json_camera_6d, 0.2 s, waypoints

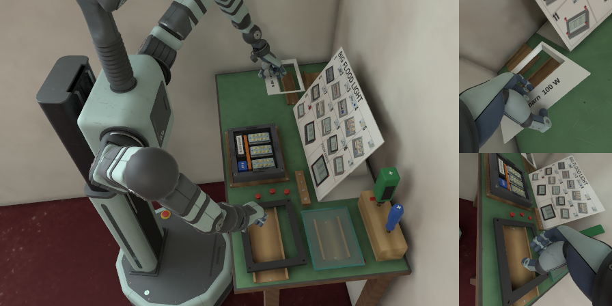R 55 196 1101, 8 63 77, 69 -59 41, 25, tips 13 21 104, 18 58 105, 4 58 106, -10 59 103. L 163 -289 1570, -9 75 65, -99 -1 -13, 29, tips 13 -11 91, 13 -68 92, 5 -38 54, -8 -35 49. Base. Camera 1869, -8 -63 -77
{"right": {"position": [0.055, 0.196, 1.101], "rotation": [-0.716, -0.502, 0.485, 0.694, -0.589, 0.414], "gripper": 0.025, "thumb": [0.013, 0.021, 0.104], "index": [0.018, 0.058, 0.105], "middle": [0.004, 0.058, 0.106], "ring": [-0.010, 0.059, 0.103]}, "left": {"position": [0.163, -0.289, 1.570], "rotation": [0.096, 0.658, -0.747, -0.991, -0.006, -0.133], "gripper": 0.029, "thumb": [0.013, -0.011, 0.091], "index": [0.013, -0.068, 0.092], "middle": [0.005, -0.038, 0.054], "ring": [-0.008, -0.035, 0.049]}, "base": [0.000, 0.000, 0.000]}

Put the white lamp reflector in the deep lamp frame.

{"right": {"position": [0.056, 0.196, 1.101], "rotation": [-0.715, -0.502, 0.485, 0.694, -0.588, 0.414], "gripper": 0.025, "thumb": [0.013, 0.021, 0.104], "index": [0.018, 0.058, 0.105], "middle": [0.004, 0.059, 0.106], "ring": [-0.010, 0.059, 0.103]}, "left": {"position": [0.163, -0.289, 1.570], "rotation": [0.096, 0.657, -0.747, -0.991, -0.005, -0.133], "gripper": 0.014, "thumb": [0.013, -0.016, 0.090], "index": [0.013, -0.064, 0.091], "middle": [0.005, -0.037, 0.054], "ring": [-0.008, -0.035, 0.049]}, "base": [-0.001, -0.001, 0.000]}
